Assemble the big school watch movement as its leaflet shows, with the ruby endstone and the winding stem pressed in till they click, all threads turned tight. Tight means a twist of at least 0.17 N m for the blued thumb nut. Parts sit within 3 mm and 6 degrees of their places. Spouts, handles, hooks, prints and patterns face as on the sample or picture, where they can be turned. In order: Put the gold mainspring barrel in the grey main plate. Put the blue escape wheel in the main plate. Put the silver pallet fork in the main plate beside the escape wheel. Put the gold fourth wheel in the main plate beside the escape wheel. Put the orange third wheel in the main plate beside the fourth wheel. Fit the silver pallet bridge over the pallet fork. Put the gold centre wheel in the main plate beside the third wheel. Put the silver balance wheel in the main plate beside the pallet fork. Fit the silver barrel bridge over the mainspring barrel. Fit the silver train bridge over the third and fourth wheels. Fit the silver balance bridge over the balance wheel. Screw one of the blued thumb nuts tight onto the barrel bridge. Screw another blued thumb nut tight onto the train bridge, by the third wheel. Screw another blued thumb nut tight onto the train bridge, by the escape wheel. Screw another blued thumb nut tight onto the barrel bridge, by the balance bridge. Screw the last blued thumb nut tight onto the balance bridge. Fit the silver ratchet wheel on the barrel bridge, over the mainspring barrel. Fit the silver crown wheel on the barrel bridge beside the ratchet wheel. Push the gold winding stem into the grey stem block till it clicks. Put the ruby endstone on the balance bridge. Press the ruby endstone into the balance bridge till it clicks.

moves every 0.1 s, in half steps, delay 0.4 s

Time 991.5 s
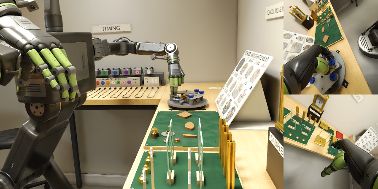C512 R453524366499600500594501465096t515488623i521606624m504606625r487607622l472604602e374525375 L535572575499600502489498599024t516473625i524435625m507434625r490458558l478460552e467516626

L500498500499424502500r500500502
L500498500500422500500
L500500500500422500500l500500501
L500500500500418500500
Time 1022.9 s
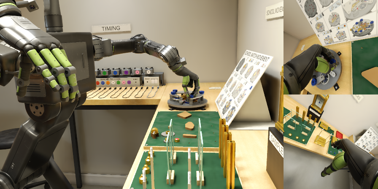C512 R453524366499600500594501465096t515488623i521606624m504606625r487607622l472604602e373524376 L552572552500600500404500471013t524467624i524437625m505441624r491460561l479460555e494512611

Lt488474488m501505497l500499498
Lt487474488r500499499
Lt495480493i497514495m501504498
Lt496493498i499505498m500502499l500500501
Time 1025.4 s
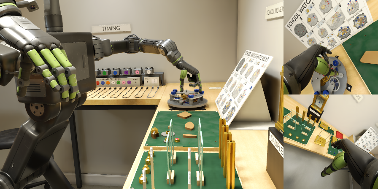C512 R454524366499600500594501465096t515488623i521606624m504606625r487607622l472604602e373524376 L553565551500600501401500514061t515504625i518400626m505457587r490461565l478461559e484513618

L490498481500502500500t500488502i499511502
L483496461500504500500t500486501i500513501e519490487
L474496440498504499500t500488498i500513495e531486474
L466496424498506499500t500490492i500511490
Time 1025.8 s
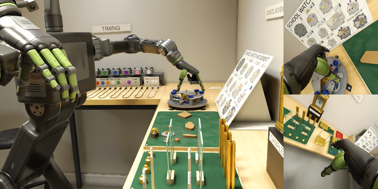C512 R454524366499600500594501465096t515488623i521606624m504606625r487607622l472604602e373524376 L553565551500600501401500514071t515512623i515395624m506457575r490460566l478461559e484512618

L461498414500506497500t500489485i501512483
L459498408500506497500t501490485i502510487
L459500405498506499500t501489489i501510492
L459502408500508500500t501488495i501510498e561484431
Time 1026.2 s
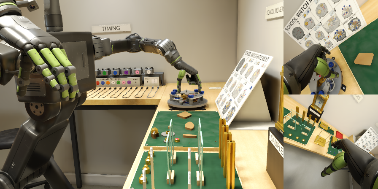C512 R454524366499600500594501465096t515488623i521606624m504606625r487607622l472604602e373524376 L549565543501600500401501516049t515498624i515410625m506457574r490460566l478461559e488511616

L459504408501508498500i500505500
L459506408500506497500t501492499i500505500
L458512406498506499500t500499500i500501500
L458516409498508499500t500500499i501507498m500500498r500500498l501500499
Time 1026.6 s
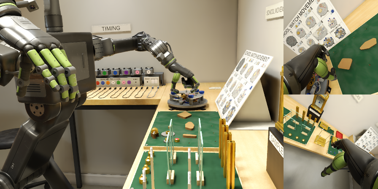C512 R454524366499600500594501465096t515488623i521606624m504606625r487607622l472604602e373524376 L540565520503600499402503522026t516482607i516426607m506457574r490460566l478461559e503508601

L459520410498508499500t501500500i500503500m501500500r499500500l501500500e539504401
L459524410498506499500t501497500m500500501
L461526412500506497500t501494499i501505499m500500499r500500499
L461530414500506497500t500498500i500500501m500500501r500500501
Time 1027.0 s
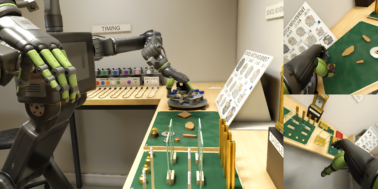C512 R454524366499600500594501465096t515488623i521606624m504606625r487607622l472604602e373524376 L532566502504600499404504526014t517474606i517432608m506457574r490460566l478461559e513508586

L464532424497506497500t500497499i501504499m500500499r500500499l500500499e509522412
L469534439498506499500t500502501i500497501m500500501r500500501l500500501e502518427
L484530466
L493526489i499497501l500500501
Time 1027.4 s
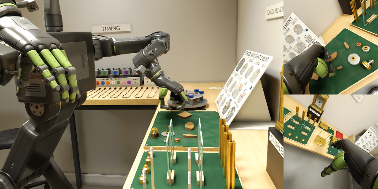C512 R454525365499600500594501465096t515488623i521606624m504606625r487607622l472604602e373524376 L522573479505600498405505532009t518471606i518437607m506457573r490460565l479461559e521512558

L499514502i499499500
hold
hold
hold
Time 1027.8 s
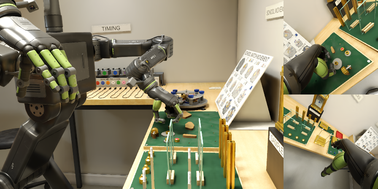C512 R454525365499600500594501465096t515488623i521606624m504606625r487607622l472604602e373524376 L517579468506600498406506535010t518471606i518435608m506457574r490460566l479461560e521515548

L499514502
L500528503
L500530503
L499524502
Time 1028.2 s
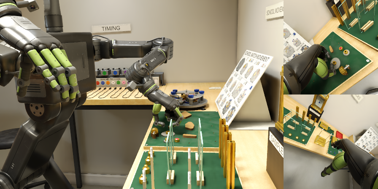C512 R454524366499600500594501465096t515488623i521606624m504606625r487607622l472604602e373524376 L517581468506600497406506535011t518472606i517434608m506457574r490460566l478461560e521517547

L499514502498500499500
hold
hold
hold
